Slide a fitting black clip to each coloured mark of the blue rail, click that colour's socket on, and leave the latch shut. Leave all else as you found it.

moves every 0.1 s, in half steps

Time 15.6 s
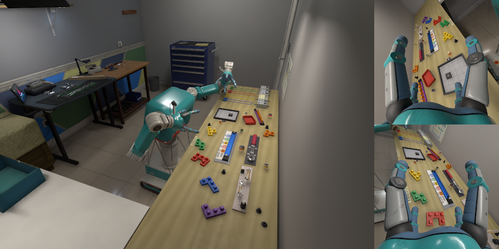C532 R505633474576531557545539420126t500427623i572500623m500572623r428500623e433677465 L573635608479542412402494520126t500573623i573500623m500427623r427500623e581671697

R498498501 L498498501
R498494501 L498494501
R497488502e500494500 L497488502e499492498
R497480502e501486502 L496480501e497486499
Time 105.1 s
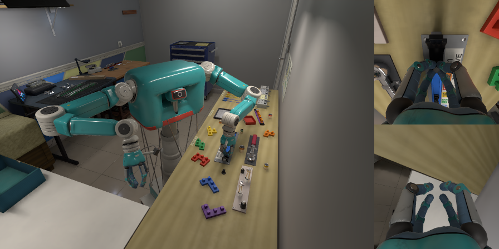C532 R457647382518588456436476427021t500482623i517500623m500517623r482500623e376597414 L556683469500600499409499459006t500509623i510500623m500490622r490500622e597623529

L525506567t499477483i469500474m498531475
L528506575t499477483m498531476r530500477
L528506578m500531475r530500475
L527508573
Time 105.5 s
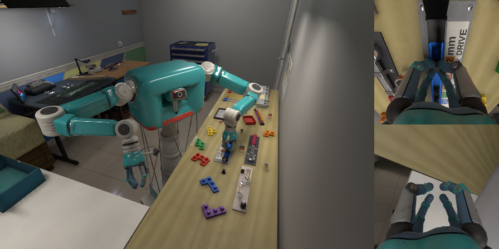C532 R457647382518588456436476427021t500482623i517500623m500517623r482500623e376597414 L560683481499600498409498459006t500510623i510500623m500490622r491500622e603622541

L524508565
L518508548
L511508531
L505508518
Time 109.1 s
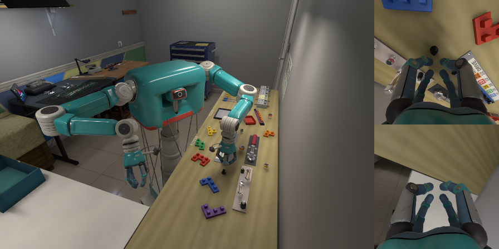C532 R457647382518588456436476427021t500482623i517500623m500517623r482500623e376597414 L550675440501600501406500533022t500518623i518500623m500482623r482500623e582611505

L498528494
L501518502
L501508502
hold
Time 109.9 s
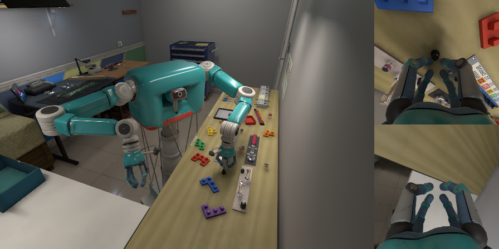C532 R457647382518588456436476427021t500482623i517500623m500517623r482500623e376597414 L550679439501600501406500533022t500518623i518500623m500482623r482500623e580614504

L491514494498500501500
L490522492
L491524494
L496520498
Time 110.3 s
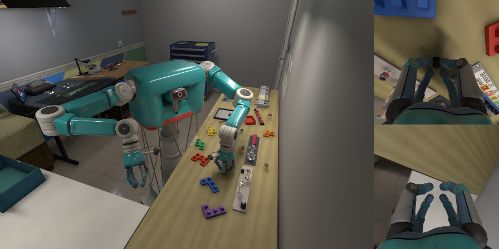C532 R457647382518588456436476427021t500482623i517500623m500517623r482500623e376597414 L548684438500600500406500533022t500518623i518500623m500482623r482500623e577616503

L498512501
L500506500
hold
hold
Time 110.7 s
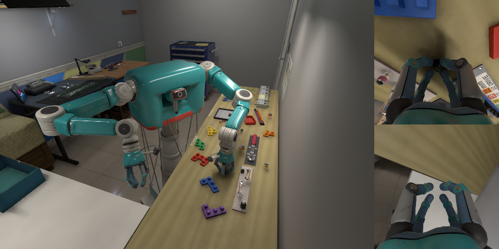C532 R457647382518588456436476427021t500482623i517500623m500517623r482500623e376597414 L548686438500600500406500533022t500518623i518500623m500482623r482500623e576617502

L499496503
hold
Lt500496500i496500500m500504500r504500500
Lt500495500m500505500r505500500
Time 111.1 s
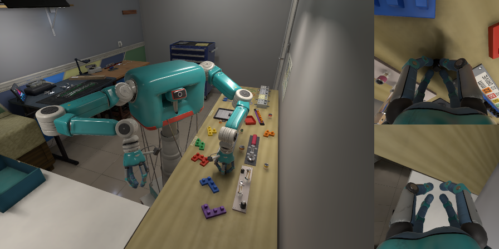C532 R457647382518588456436476427021t500482623i517500623m500517623r482500623e376597414 L548686438500600500406500533019t500516623i517500623m500484623r483500623e577617503

Lt500495500i495500500
Lt500495500i495500500m500505500r505500500
Lt500495500i495500500m500505500r505500500
Lt500495500i495500500m500505500r505500500
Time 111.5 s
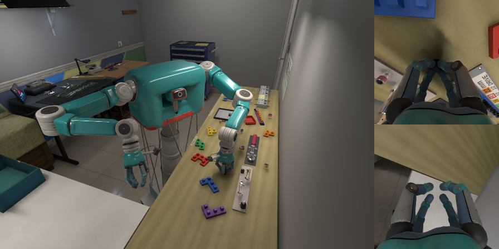C532 R457647382518588456436476427021t500482623i517500623m500517623r482500623e376597414 L548685438500600500406500533010t500511624i512500624m500488624r488500624e577617503

Lt500500499i499500500m500500499
Lt500490494i487500492m500514491r513500492
Lt500482488i475500483m500526482r525500482
Lt500476483i468500474m500533474r532500473
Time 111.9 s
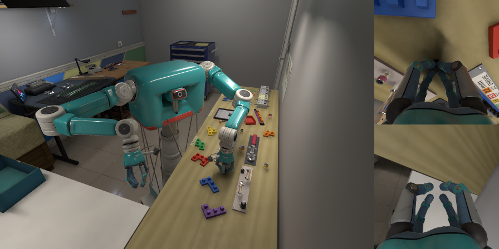C532 R457647382518588456436476427021t500482623i517500623m500517623r482500623e376597414 L548686438500600500406500533007t500510623i511500623m500490622r490500623e577617503

hold
Lm500531475r530500475
hold
hold
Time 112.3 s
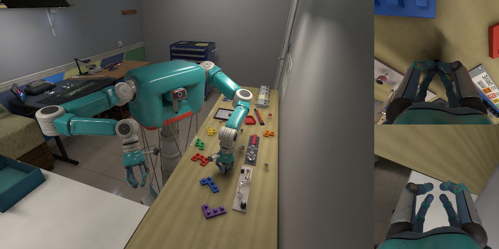C532 R457647382518588456436476427021t500482623i517500623m500517623r482500623e376597414 L548686438500600500406500533006t500509622i510500622m500490622r491500622e577617503

L498488501
L498476501
L499450503
L501428504497498499500
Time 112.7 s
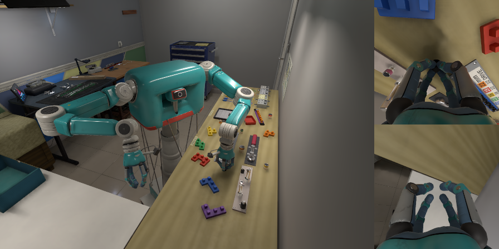C532 R457647382518588456436476427021t500482623i517500623m500517623r482500623e376597414 L548678438500600500406500533006t500509622i510500622m500490622r491500622e578614503

L503424515490488499500
L504434528483478499500
L508452538480472499500
L509468542481470501500
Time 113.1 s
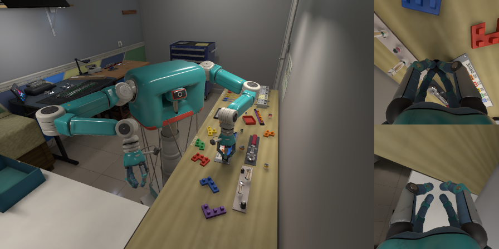C532 R457647382518588456436476427021t500482623i517500623m500517623r482500623e376597414 L550666444502599487401504516006t500509622i510500622m500490622r491500622e588608509

L508480545482468502500
L511488548486468504500e534516547
L512496550496466505500e528516542
L512500550503466505500
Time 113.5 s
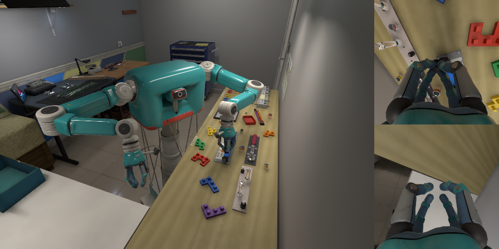C532 R457647383518588456436476427021t500482623i517500623m500517623r482500623e376597414 L552664454503598481400501491006t500509622i510500622m500490622r491500622e596610519

L509506547509468506500
L510512544514468507500
L510520537516470506500
L507530529518472505500
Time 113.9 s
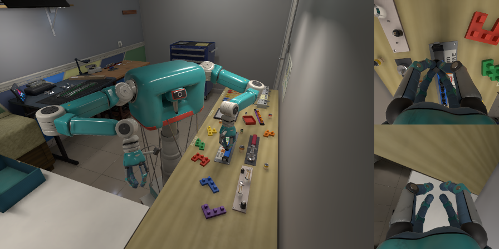C532 R457647382518588456436476427021t500482623i517500623m500517623r482500623e376597414 L554668463502600492405499468006t500509622i510500622m500490622r491500622e598612524

L503542519517478503500
L501548512514486503500
L502542506507492503500
L501530502
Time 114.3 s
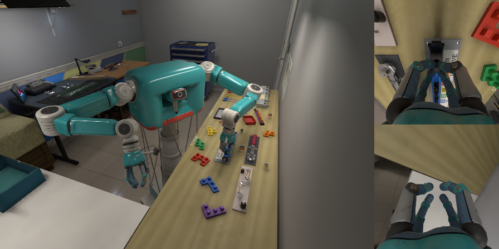C532 R457647382518588456436476427021t500482623i517500623m500517623r482500623e376597414 L555678465500600500409500459006t500509622i510500622m500490622r491500622e597618524

L500516500
L497506499
L498500501m500531476
hold
hold
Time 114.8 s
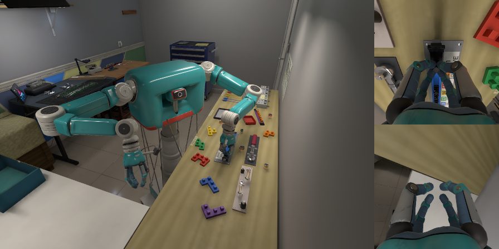C532 R457647382518588456436476427021t500482623i517500623m500517623r482500623e376597414 L555680465500600500409500459006t500509622i510500622m500490622r491500622e596619524

hold
L498500501
L499504498
L498508497502502499500
L499508498
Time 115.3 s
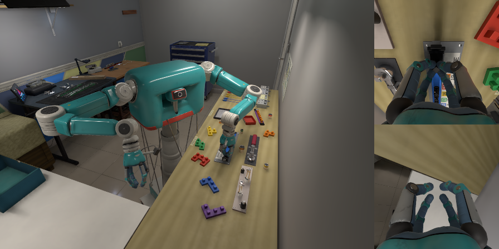C532 R457647382518588456436476427021t500482623i517500623m500517623r482500623e376597414 L554681465500600500409500459006t500509622i510500622m500490622r491500622e596620524

L500508500500500500500
L498508501
L498508501
L498508501
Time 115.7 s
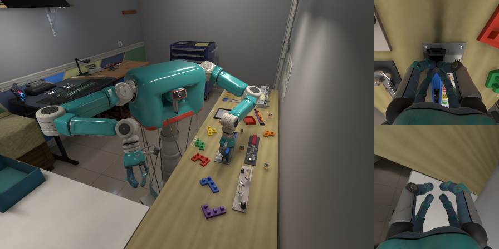C532 R457647382518588456436476427021t500482623i517500623m500517623r482500623e376597414 L555683465500600500409500459006t500509622i510500622m500490622r491500622e595621524

L498510501
L498498501
hold
L500498500
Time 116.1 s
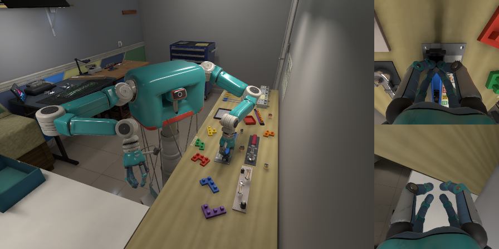C532 R457647382518588456436476427021t500482623i517500623m500517623r482500623e376597414 L554684465500600500409500459006t500509622i510500622m500490622r491500622e595621524

hold
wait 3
L502502506
L503504512
L511504531
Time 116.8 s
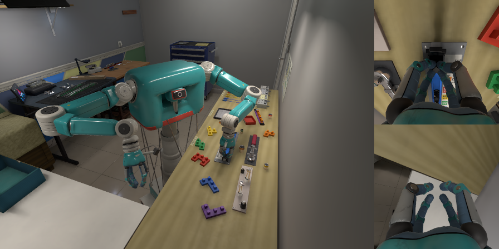C532 R457647382518588456436476427021t500482623i517500623m500517623r482500623e376597414 L555684466500600500409500459006t500509622i510500622m500490622r491500622e596621525

L519504550
L522504562i469500474m501530477
L527504569
L524506561
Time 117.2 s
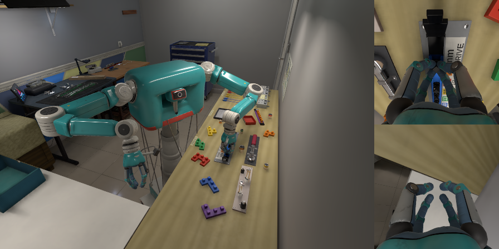C532 R457647382518588456436476427021t500482623i517500623m500517623r482500623e376597414 L558684475500600498408499460006t500510623i511500622m500490622r491500622e601620534

L516506545i469500475m500531475
L509506528
hold
hold
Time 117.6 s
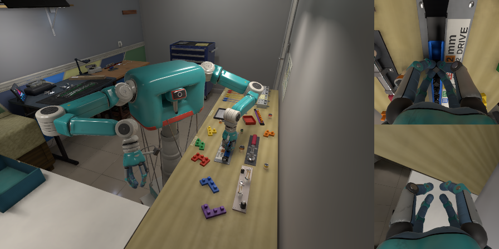C532 R457647382518588456436476427021t500482623i517500623m500517623r482500623e376597414 L560684480500600499409500459006t500510623i511500622m500490622r491500622e603620538

hold
L501504504t500480487i473500480m500527480r527500480
L501500504t500491495i487500493m500513493r512500493
Lt500501500i501500500m500499500r499500500
Lt500502500i502500500m500498500r498500500
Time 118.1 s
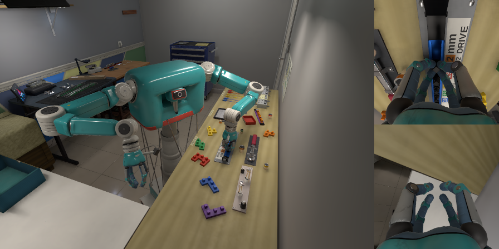C532 R457647382518588456436476427021t500482623i517500623m500517623r482500623e376597414 L560684480500600500409500459008t500511623i512500623m500489623r490500623e603620538

Lt500503500i503500500m500497500r497500500
Lt500503500i503500500m500497500r497500500
Lt500505500i504500500m500495500r495500500
Lt500505500i504500500r495500500
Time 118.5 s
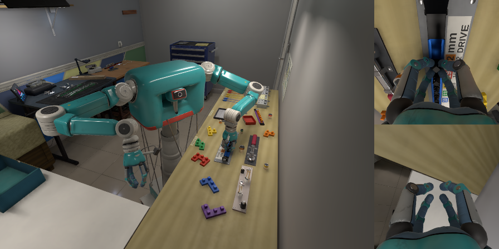C532 R457647382518588456436476427021t500482623i517500623m500517623r482500623e376597414 L560684480500600500409500459015t500515623i515500623m500486623r487500622e603620538

Lt500505500i503500500
L499494503t500512500i510500500m500490501r489500501
L501486504502500499500t500517500i514500501m500485501r485500501
L504458499t500511500i512500500
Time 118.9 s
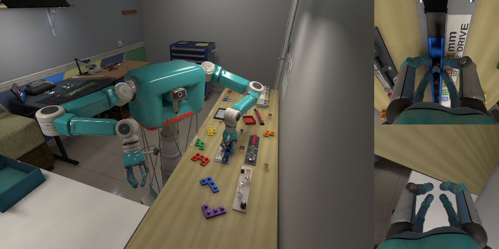C532 R457647382518588456436476427021t500482623i517500623m500517623r482500623e376597414 L561683481500600501409501459036t500527623i524500623m500477623r477500623e603619538

L510430493496502498500m500492500
L526430481487508494500
L542446470477514491500
L550466464472520487500
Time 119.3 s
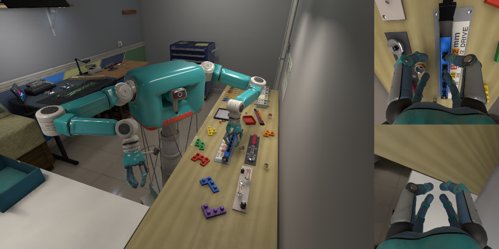C532 R457647382518588456436476427021t500482623i517500623m500517623r482500623e376597414 L566670476504600491406501465049t500532623i531500623m500469623r469500623e606611540

L552480463474524483500
L551488461478524481500
L556494458481524482500
L561496455493526486500
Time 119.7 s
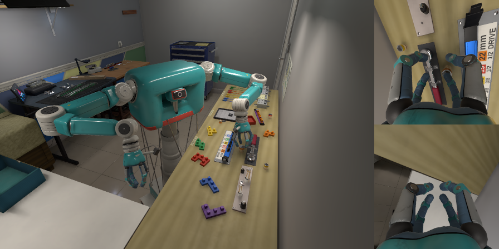C532 R457647382518588456436476427021t500482623i517500623m500517623r482500623e376597414 L578667467513595473402508482049t500532623i531500623m500469623r469500623e607609544

L565496450509528492500
L560498450521528498500
L555500453527526504500
L552502458527524508500
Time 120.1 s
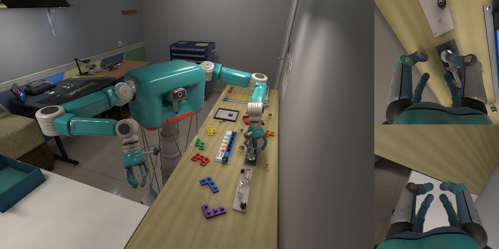C532 R457647382518588456436476427021t500482623i517500623m500517623r482500623e376597414 L592668456510598483401511503049t500532623i531500623m500469623r469500623e605605535

L552504458527522511500
L548512461523516509500
L544524466517512508500
L530530480511506505500
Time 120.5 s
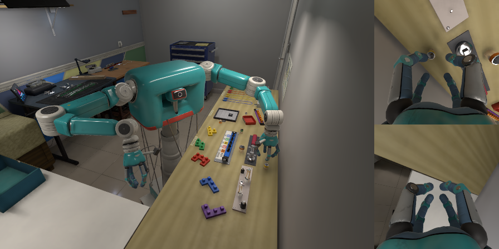C532 R457647382518588456436476427021t500482623i517500623m500517623r482500623e376597414 L603671448501600499402501518049t500532623i531500623m500469623r469500623e597606520

L514530493
L504520499
L500510500
hold
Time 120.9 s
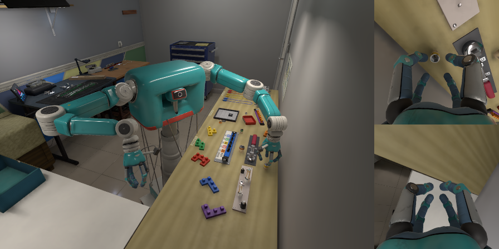C532 R457647382518588456436476427021t500482623i517500623m500517623r482500623e376597414 L604676447501600501402501518049t500532623i531500623m500469623r469500623e594609517

L499498503
hold
hold
L497500499t500498500i498500500m500503500r503500500
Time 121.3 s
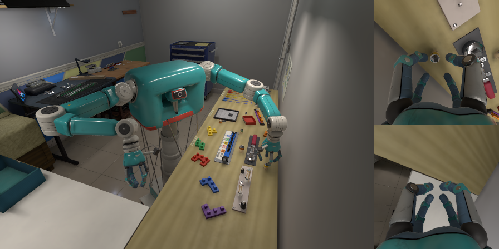C532 R457647382518588456436476427021t500482623i517500623m500517623r482500623e376597414 L604676447501600501402501518049t500532623i531500623m500469623r469500623e594609517

L498504497498502501500t500495500i495500500m500505500r506500500
L497506495m500505500
L495508496t500495500i495500500m500505500r506500500
L495510496498502501500t500496500i495500500m500505500r506500500
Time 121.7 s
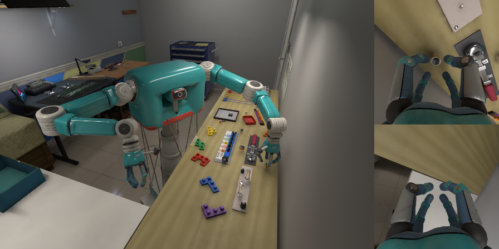C532 R457647382518588456436476427021t500482623i517500623m500517623r482500623e376597414 L604678446500600500402500519039t500527623i527500623m500474623r474500623e593610516

L496512498t500496500i495500500m500505500r506500500
L497514499t500496500i495500500m500506500r506500500
L500516500t500496500i495500500m500506500r506500500
L500514500t500496500i495500500m500506500r506500500
